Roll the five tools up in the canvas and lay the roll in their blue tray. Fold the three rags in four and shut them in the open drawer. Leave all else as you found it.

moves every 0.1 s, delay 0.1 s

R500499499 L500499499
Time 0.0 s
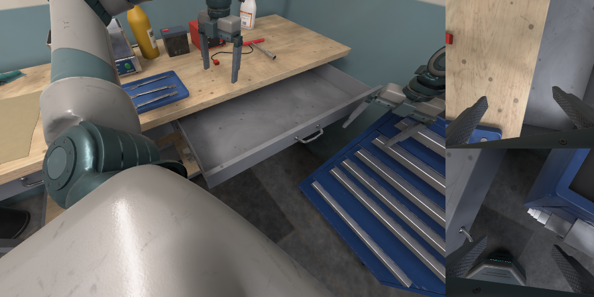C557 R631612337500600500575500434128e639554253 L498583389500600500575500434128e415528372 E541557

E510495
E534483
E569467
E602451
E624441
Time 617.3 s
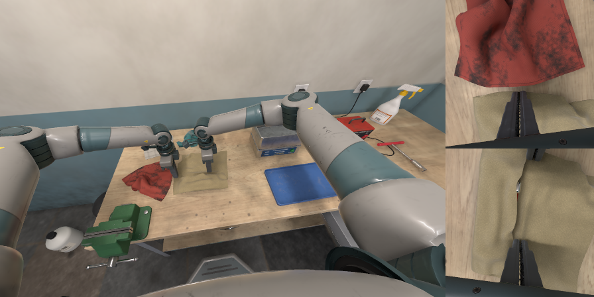C549 R483667360502600491486509599004e560570350 L440670354501600491486509599007e376571312 E492548

R498486494 L501482507
R497484493502500501514 L501479508502500501507
R496484492502500501500 L501478510502500501500
R496486491502500501512 L502479512502500501505
R496489490502500501500 L502482513502500500500
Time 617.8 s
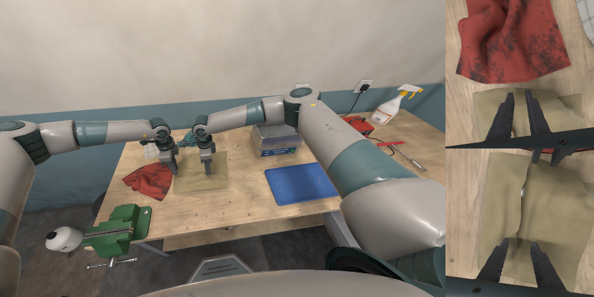C549 R481662358501600493486507599055e561567351 L440663357501600494486506599027e376568313 E492548

R495493489502500501512 L503485515502500500506
R493496486502500500500e493497500 L503488518502500500500
R490498483502501500512e490498500 L505491521502500501505
R489499480502501500500e487498500 L505492524503500501500
R488499478503501501512e487499500 L506493525503500501506
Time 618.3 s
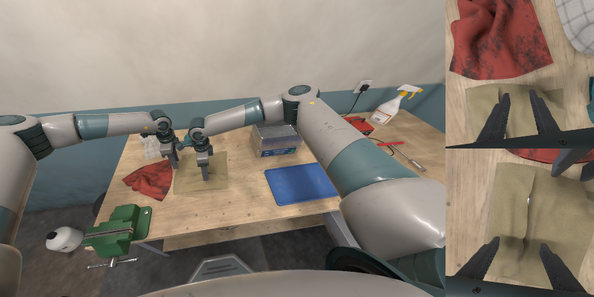C549 R478660352500600496486504599080e559565351 L441659365501600496486504599038e378565315 E492548

R489499479 L505493524503500501500
R490499479502501500512 L505494522503500500506
R492500484 L504496518
R495500488501500500500 L504497513502500500500
R497502493 L503498507
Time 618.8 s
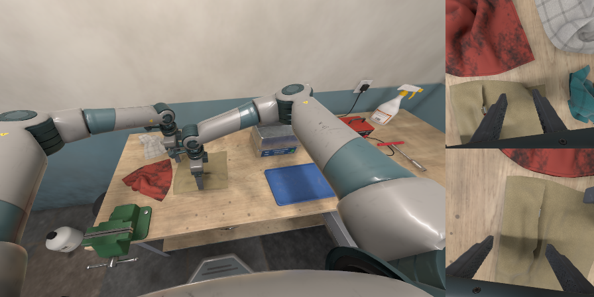C549 R474660345500600499487501599104e554564351 L443656374500600500486500599050e383564318 E492548

R499505496501500500497
R500511497
R501516498
R501519499
R501520499
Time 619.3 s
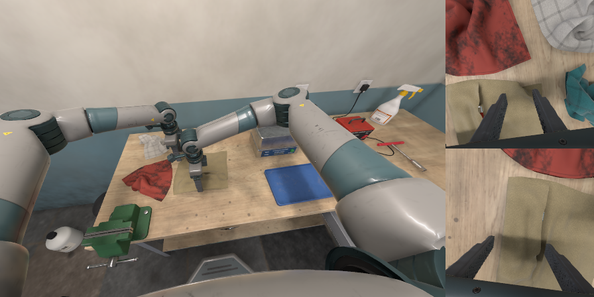C549 R473664343500600500487500599101e552567351 L443656376500600501486499599050e384564319 E492548

R501518500
R501514499500500501497
R501509499
hold
hold
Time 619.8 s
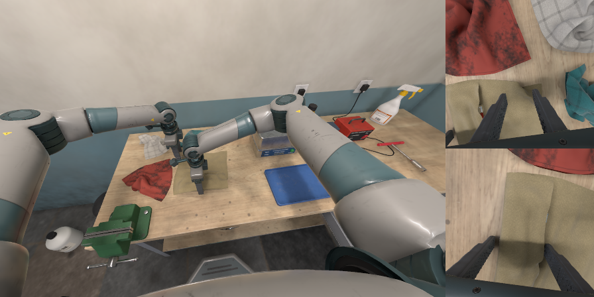C549 R473671343500600500488500599098e552572350 L443656376500600501486499599050e384564319 E492548

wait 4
R501499499500500500496
hold
hold
hold
R501499498500500500496
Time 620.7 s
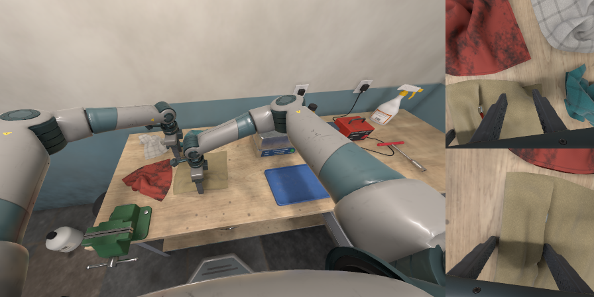C549 R473671344500600500488500599094e552572350 L443656376500600501486499599050e384564319 E492548

hold
R501499498500500500497
R501499498
R501499498500500500497
hold
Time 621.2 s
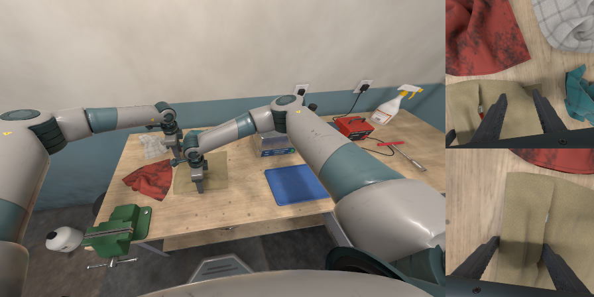C549 R473671343500600500488500599087e552572350 L443656376500600501486499599050e384564319 E492548

R501499498500500500497
hold
R501499498500500500497
R501499498
R501499498500500500497
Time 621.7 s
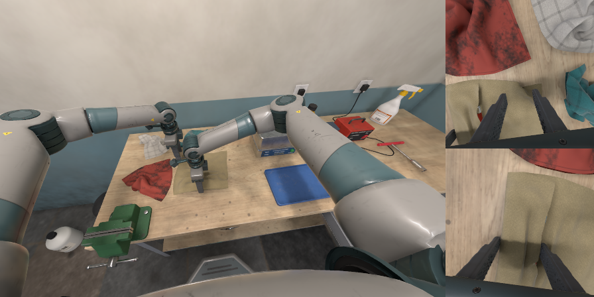C549 R473671343500600500488500599078e552572350 L443656376500600501486499599050e384564319 E492548

hold
R501499498500500500497
hold
hold
hold
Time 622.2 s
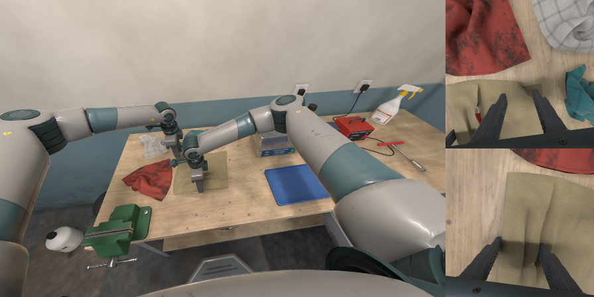C549 R473671343500600500488500599072e552572350 L443656376500600501486499599050e384564319 E492548

hold
R501499499500500500497
hold
R501499499500500500497
hold
R501499499500500500497
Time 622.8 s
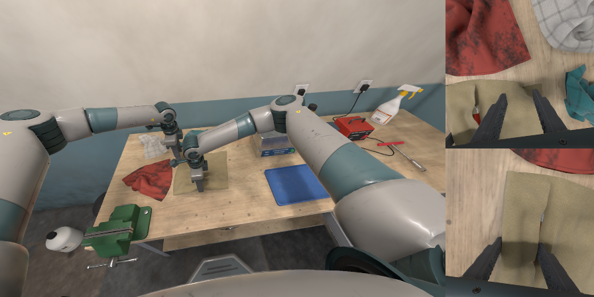C549 R473671343500600500488500599067e552572350 L443656376500600501486499599050e384564319 E492548

hold
R501499499500500500497
hold
hold
R501499499500500500497
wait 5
R501499499500500500490
R501499499500500500490
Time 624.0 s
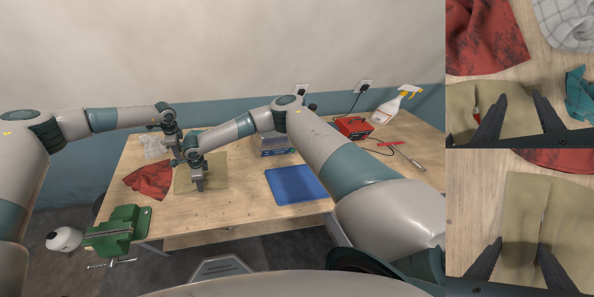C549 R473671343500600500487500599067e552572350 L443656376500600501486499599050e384564319 E492548

R501500499500500500490
hold
R501500499500500500511
hold
hold
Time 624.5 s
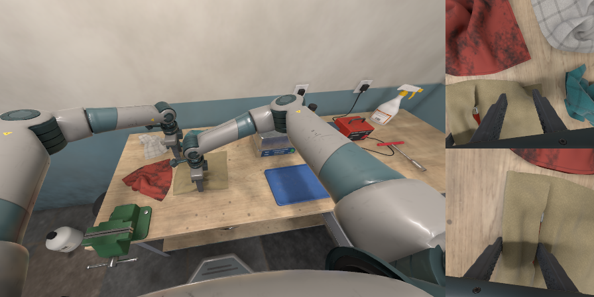C549 R473670343500600500487500599066e552572350 L443656376500600501486499599050e384564319 E492548

hold
R501499499500500500504
R501496499
R501491499
R500482499e501487502
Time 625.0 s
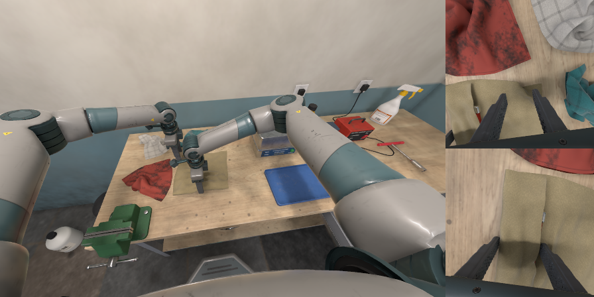C549 R473671343500600500487500599081e552572350 L443656376500600501486499599050e384564319 E492548

R500474499
R501471499
R502473500500500500495
R507479505
R512484513500499500494
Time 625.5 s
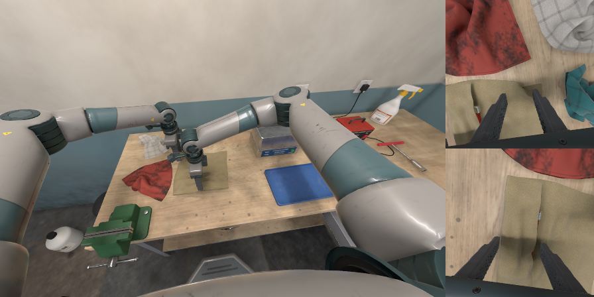C549 R473661343500600500488500599076e553566351 L443656376500600501486499599050e384564319 E492548

R521488526
R529490536500499500495
R536491545
R539492550500499500494e534494499
R538494551e531495498
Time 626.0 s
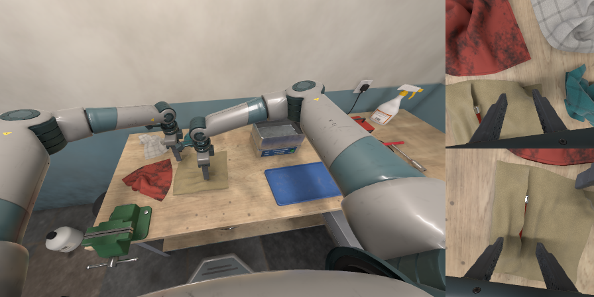C549 R480657352500600500486500599065e563562351 L443656376500600501486499599050e384564319 E492548

R535496550500500500496e524497498 L501499500
R532499550501500500500e519500498 L503499503
R530503551501500500496e512504498 L506501507e511500507
R527504549 L509501510e515500509
R523505543 L511500511e519501511
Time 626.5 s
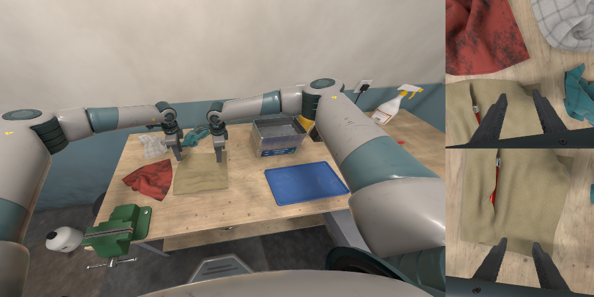C549 R495655373500600500486500599051e573560350 L444656376500600501486499599050e385565319 E492548

R516504530 L509500509
R509501516
hold
hold
L500499498
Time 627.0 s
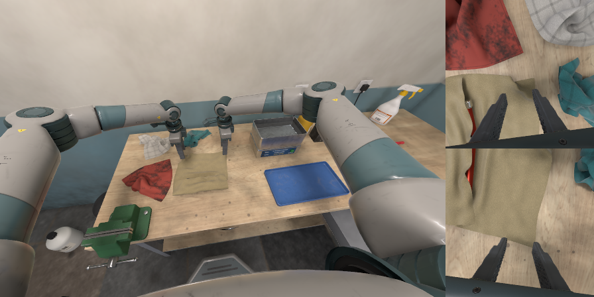C549 R502657387500600500486500599051e574562350 L447657380500600500486500599050e389565321 E492548

hold
R501501500 L500501499
R501506501 L499506500
R502512503 L496512501
R502517504 L495517502
